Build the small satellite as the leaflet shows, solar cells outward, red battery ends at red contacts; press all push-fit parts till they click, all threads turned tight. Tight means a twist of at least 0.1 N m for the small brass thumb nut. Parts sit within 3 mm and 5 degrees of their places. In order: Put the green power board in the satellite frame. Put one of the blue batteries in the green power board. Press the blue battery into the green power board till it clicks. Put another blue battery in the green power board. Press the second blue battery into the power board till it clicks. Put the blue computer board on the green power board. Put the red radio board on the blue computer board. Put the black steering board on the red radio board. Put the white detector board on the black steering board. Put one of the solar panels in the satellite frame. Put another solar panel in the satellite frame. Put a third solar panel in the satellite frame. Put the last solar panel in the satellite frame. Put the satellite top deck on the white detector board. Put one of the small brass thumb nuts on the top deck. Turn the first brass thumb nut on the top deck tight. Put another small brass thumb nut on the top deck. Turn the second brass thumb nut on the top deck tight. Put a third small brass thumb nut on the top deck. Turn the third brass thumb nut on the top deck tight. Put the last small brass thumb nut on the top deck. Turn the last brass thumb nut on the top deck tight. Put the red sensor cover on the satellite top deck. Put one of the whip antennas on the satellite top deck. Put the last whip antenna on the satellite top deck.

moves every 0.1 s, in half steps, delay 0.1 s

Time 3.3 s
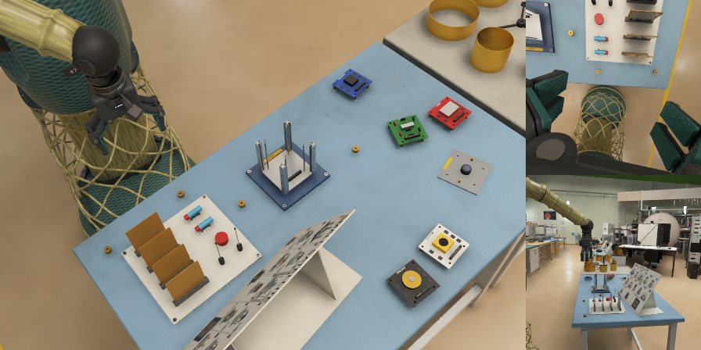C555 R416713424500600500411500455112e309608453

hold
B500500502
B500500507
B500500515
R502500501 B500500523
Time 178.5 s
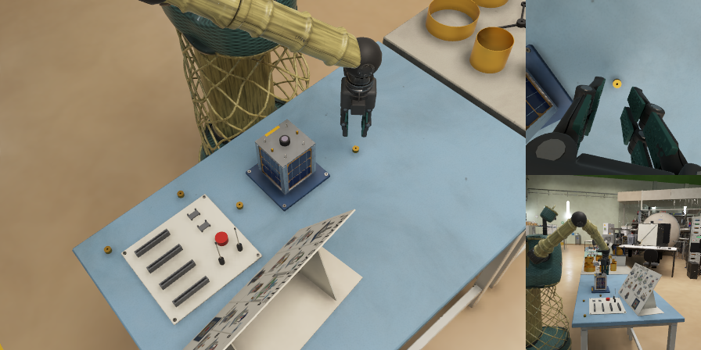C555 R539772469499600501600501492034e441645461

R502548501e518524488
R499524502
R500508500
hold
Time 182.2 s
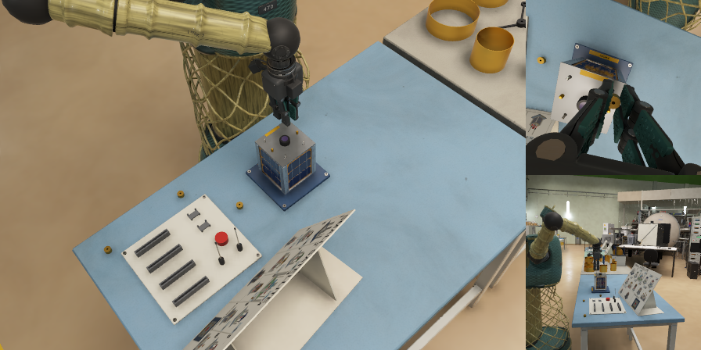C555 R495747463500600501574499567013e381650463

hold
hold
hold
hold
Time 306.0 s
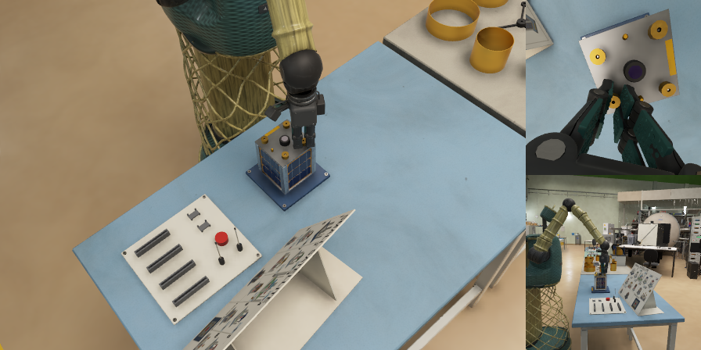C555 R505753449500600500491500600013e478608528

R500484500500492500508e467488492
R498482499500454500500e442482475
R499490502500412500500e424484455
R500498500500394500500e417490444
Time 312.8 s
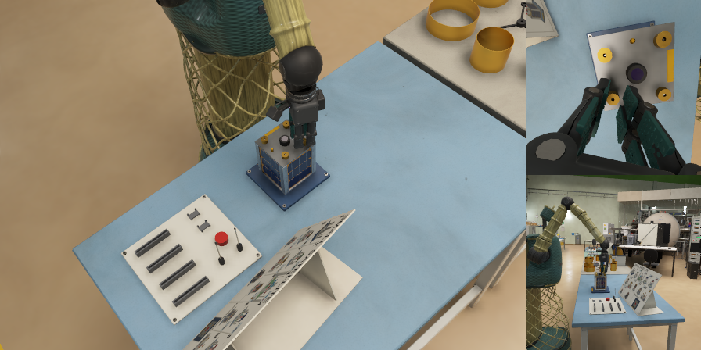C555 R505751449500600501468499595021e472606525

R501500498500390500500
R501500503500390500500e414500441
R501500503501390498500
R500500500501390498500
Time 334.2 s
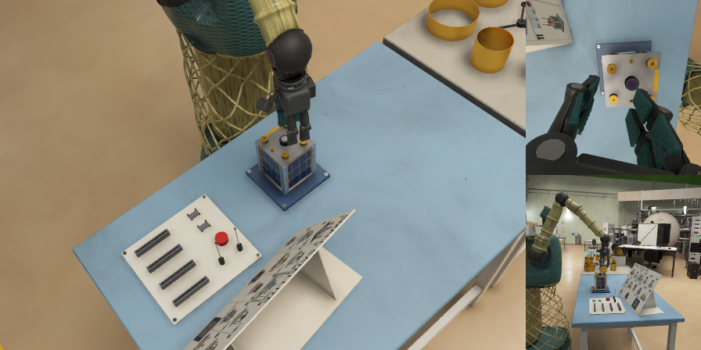C555 R498737443500600501459499591048e456601524

R426540438500418500500e397522406
R427542443500418500500e401530411
R431542445500418500500e401538415
R429542442499418502500e400542422
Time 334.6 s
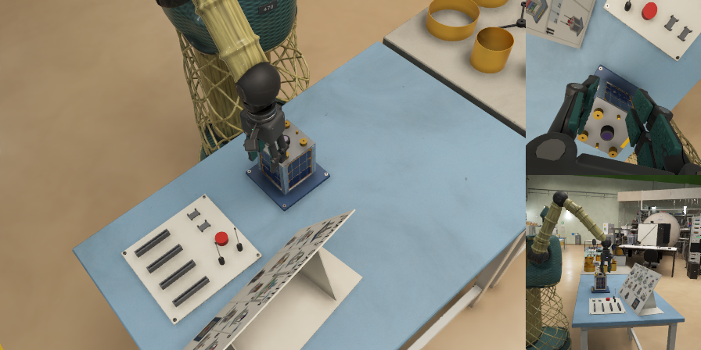C555 R480747428500600501410500544048e428608499

R428542439499418502500
R429542442500418500500
R430542443498418499500
R430542443498418499500e400564444
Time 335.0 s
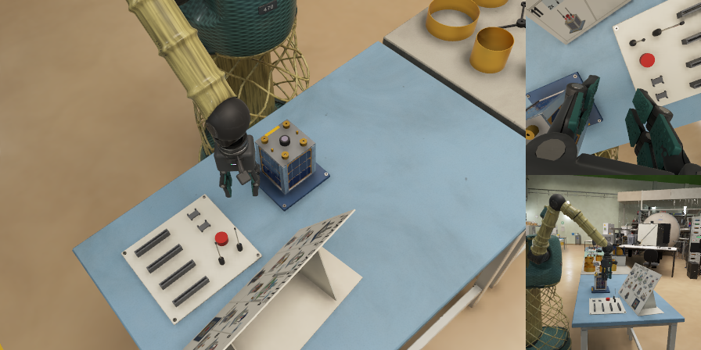C555 R467755417500600501400500492048e411616487

R433544445499422502500e410568448
R446562456499436502500e436566449
R461578469499454502500e465560452
R481570485499476502500
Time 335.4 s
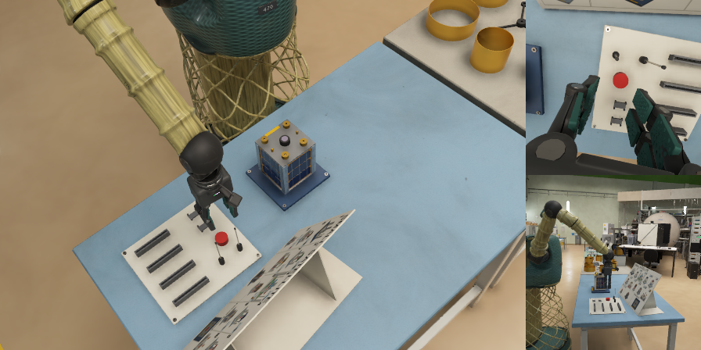C555 R452769405499600501420500440048e391634473

R496550495498492499500
R502524501
hold
R502498501499500502500
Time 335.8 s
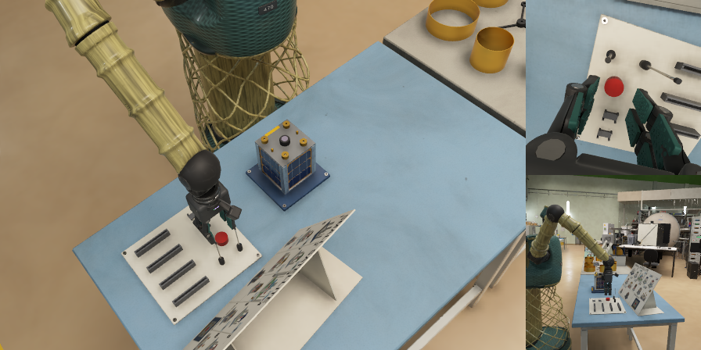C555 R452776404500600501423500437048e391637470

hold
hold
hold
hold
R501514498
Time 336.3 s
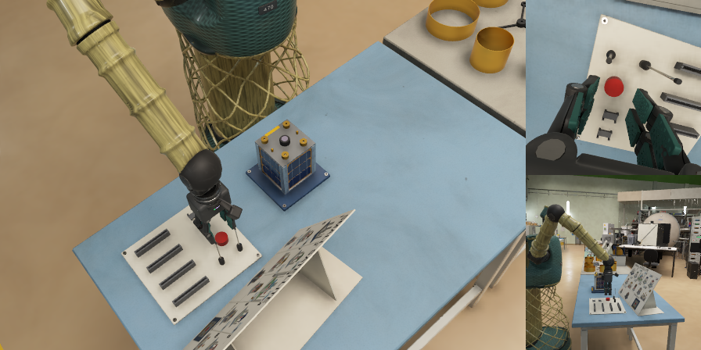C555 R452776404499600500423500437048e392637470

R504528498
R503538499
R501538498
R500534500
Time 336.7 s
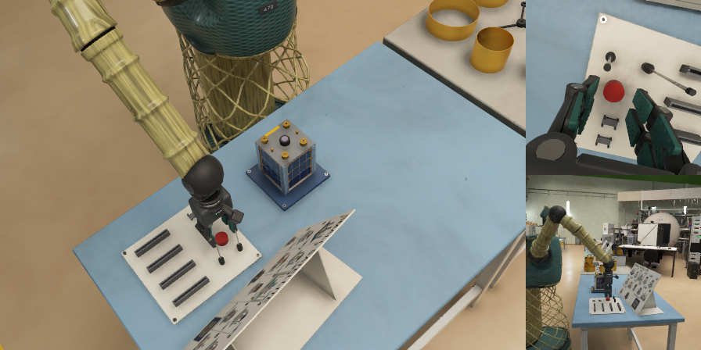C555 R452782404499600501423500437048e395640466

R502524501
R502514501
hold
hold
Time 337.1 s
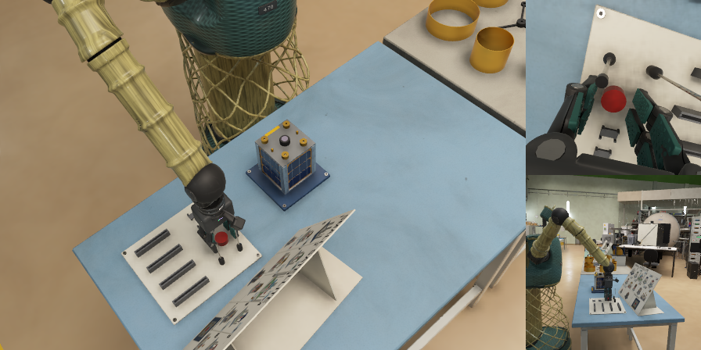C555 R452787404499600501423500437048e396642464

R499498502499500497460
R501498503501500498460
R500498500500500500460
R503500499499500502468
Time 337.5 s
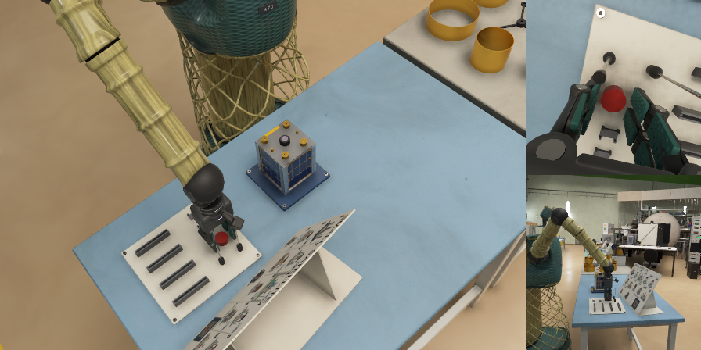C555 R452787404500600501423501437032e395642465

R502500501e496502499
R501500503500500500500e491504499
hold
R500500500
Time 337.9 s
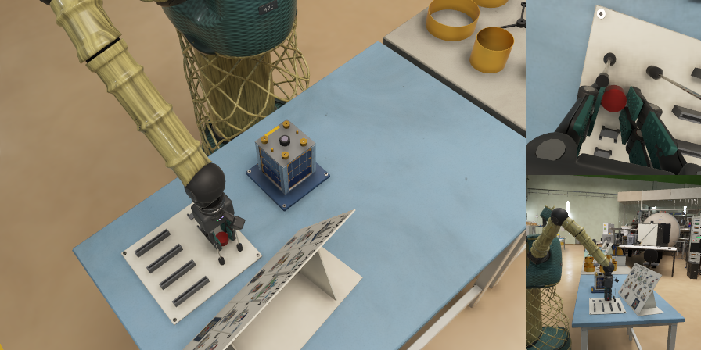C555 R452787404500600500423500437029e395642464

hold
R502496501
R502480501
R502456501
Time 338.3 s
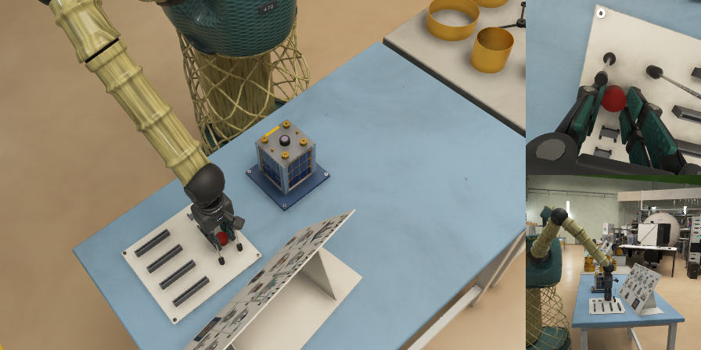C555 R452787404500600500423500437029e395642465

R507428507
R515408517
R529400532e488448550
R541400547e494448552
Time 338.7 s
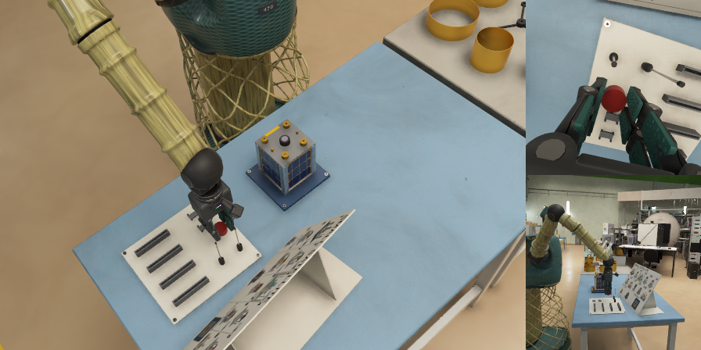C555 R454770406500600500423500437029e392632474

R552412562e508446552
R564424573e521448548
R571438580e530452545
R573448584e534456543
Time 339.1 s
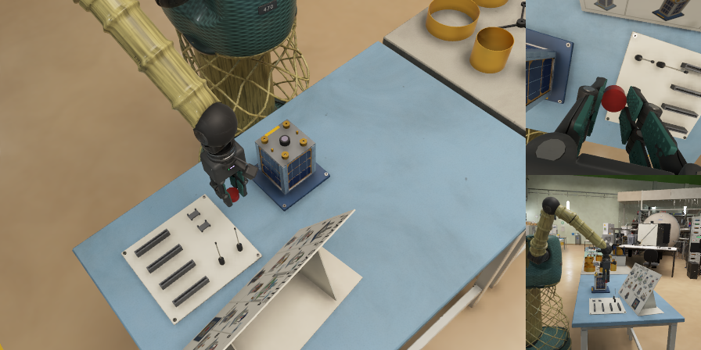C555 R464754418500600500423500437029e394623483

R577454586e535460541
R577456586e535464541
R572460583
R566468577
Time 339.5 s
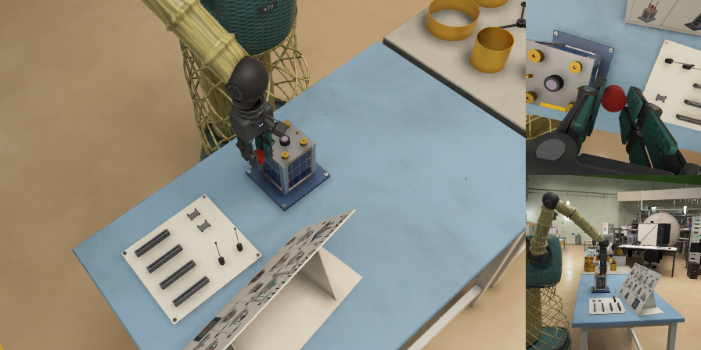C555 R480743436499600500423499437029e402614492

R557498566
R545528550
R527544528
R512540511e519512479
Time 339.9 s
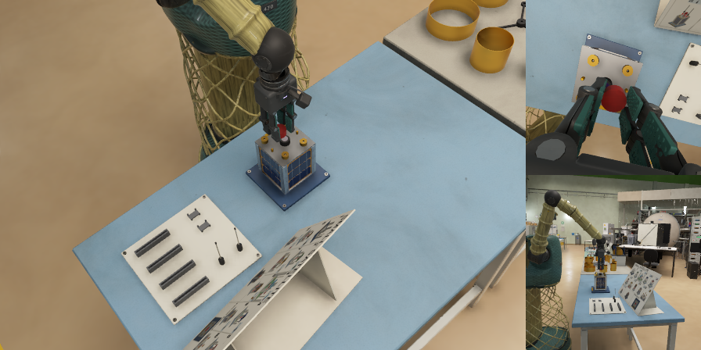C555 R492742450499600500423499437029e412609498

R503524502
hold
hold
hold
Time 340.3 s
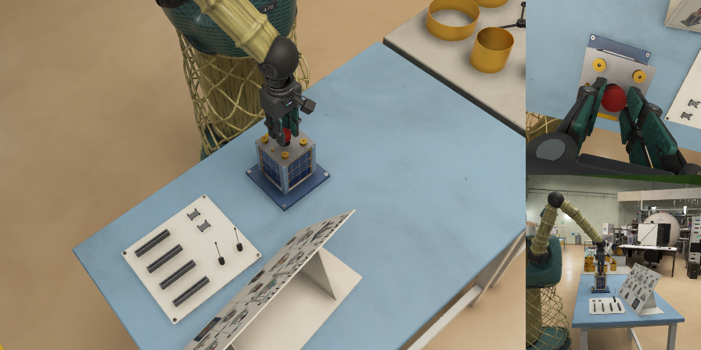C555 R493747451500600500422500437029e414610495

hold
hold
R499500504500498500500
R501502506
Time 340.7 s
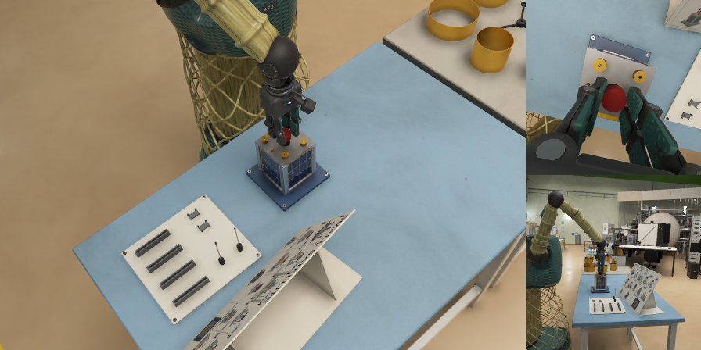C555 R493747451500600500423500437029e414610495

R501506503
R499510502
R499512502
R502512501
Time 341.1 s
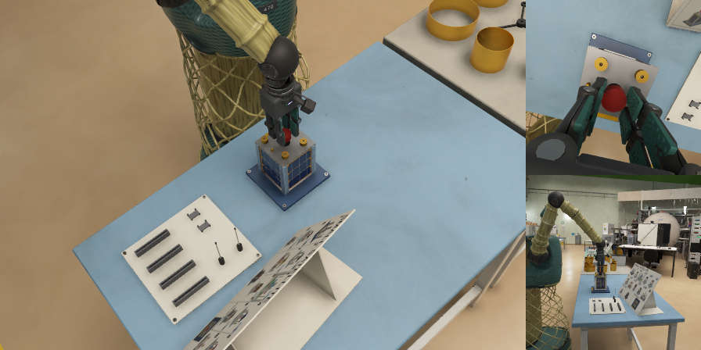C555 R493749452500600500423500436029e415611495

R502512501
R500510500
R500510500
R500510500
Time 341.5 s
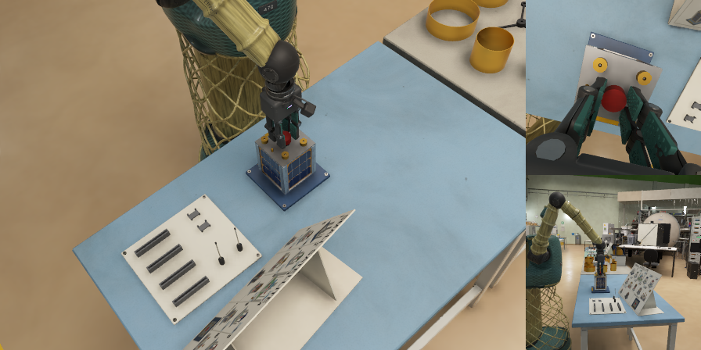C555 R493751452500600500423500436029e417611494

R502512501
R502512501
R501514503
R500500500
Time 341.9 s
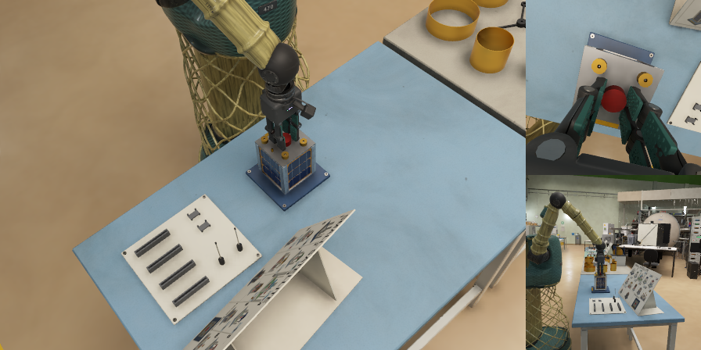C555 R493753452500600500423500436029e418611493

hold
hold
hold
hold
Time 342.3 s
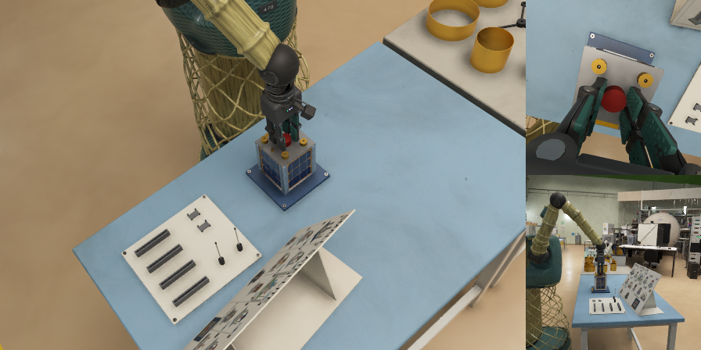C555 R493753451500600500423500436029e418612493

hold
R501498503500500500510
R501498503500500500506
hold
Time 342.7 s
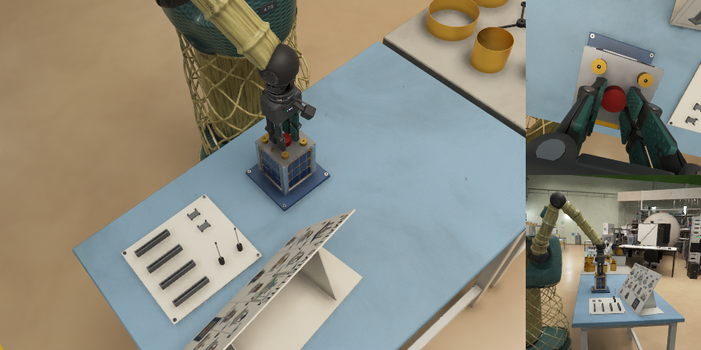C555 R493753452500600500423500436034e418612493

hold
hold
hold
R499478502
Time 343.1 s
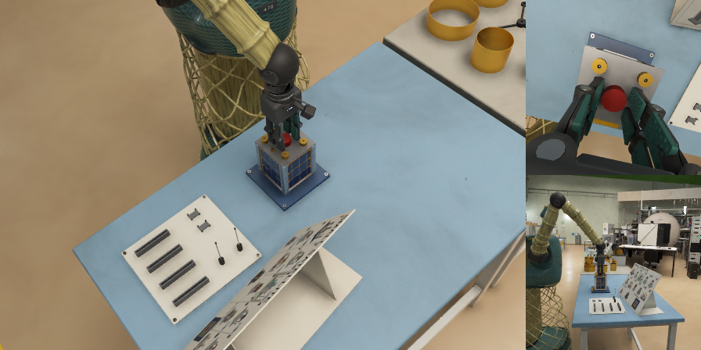C555 R493753452500600500423500436035e417611493

R496456495
R485444473
R470452448
R458482423e451522476
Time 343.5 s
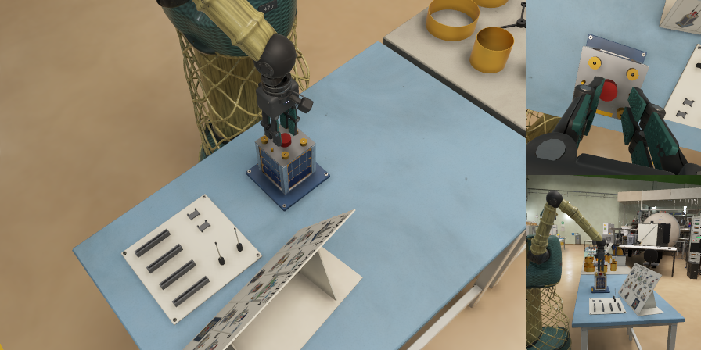C555 R491744448500600500423500436035e412610496

R449514407
R445532397
R444536394
R442538393e472548445
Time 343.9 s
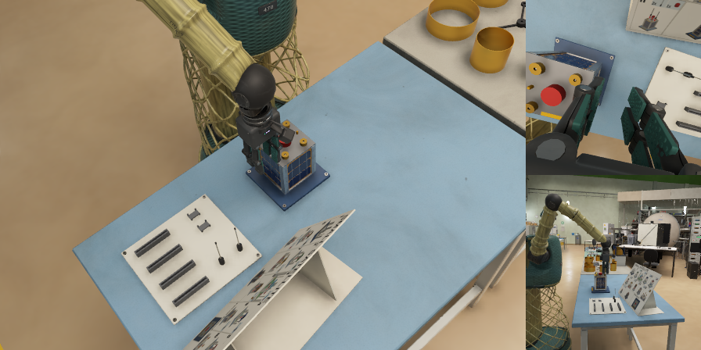C555 R480746427500600501423501436035e404617488

R441542395
R443556398
R452572411
R466584436e500558447
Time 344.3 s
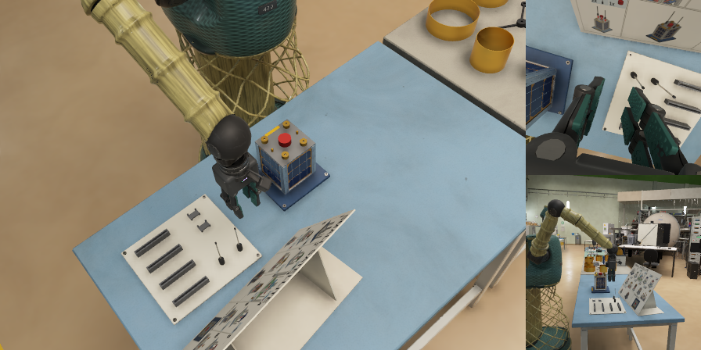C555 R467759403500600502423501436035e399631473

R479588459
R491574482
R499550494
R502524501
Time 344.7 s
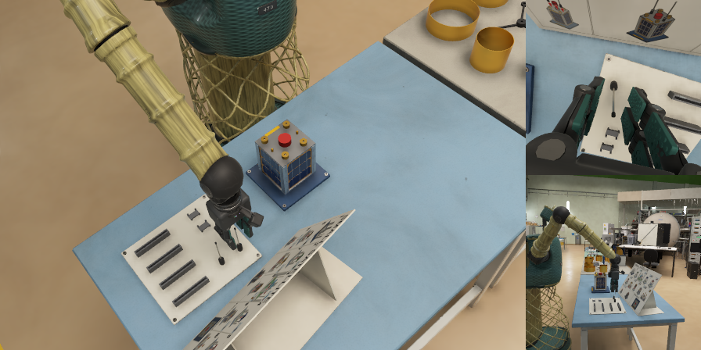C555 R464775397500600501423501436035e401640465

hold
R501500503
hold
hold
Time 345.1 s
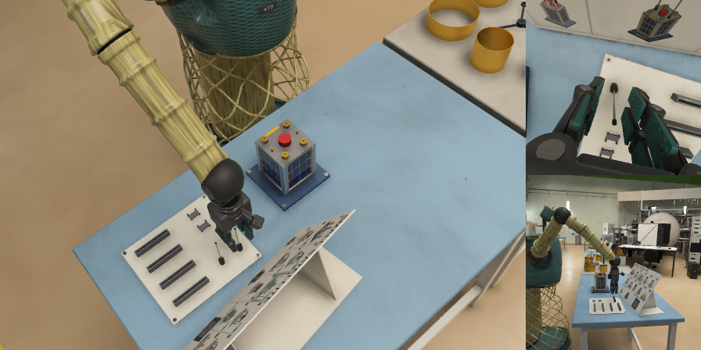C555 R464776398500600501423500436035e401640465

hold
hold
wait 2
R503512499
R501526498500498500500
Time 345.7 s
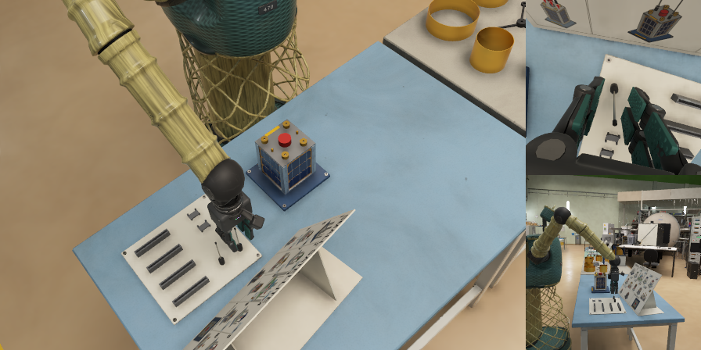C555 R464776397500600500423500436035e402640464

R500536500
R500538500
R500532500
R501526503
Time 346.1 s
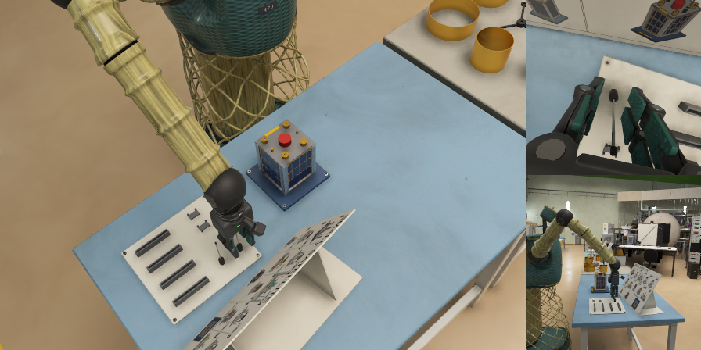C555 R464783397500600501424500435035e404643462

R501514503e499510494
hold
hold
R502498501500500500464
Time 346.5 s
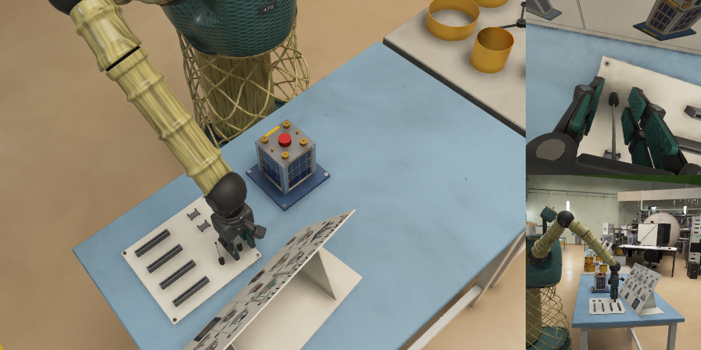C555 R464786397500600501424500435035e404645461

R502500501
hold
hold
hold
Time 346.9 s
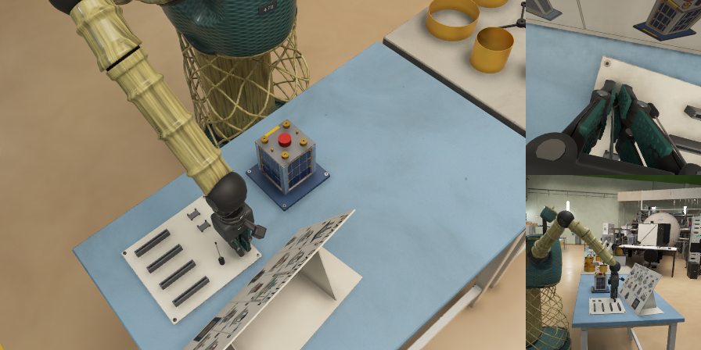C555 R464786397500600501424500435007e404645461

hold
R500476500
R501448503
R508414513
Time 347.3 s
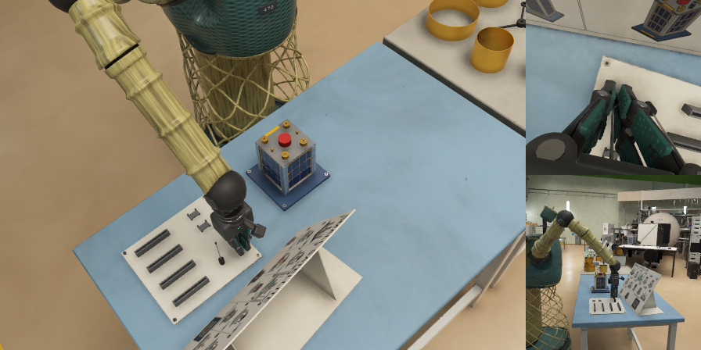C555 R464783397500600501424500435007e404645461

R516396526e481446545
R532392549e487438554
R545402572e498434559
R556416589e513434559
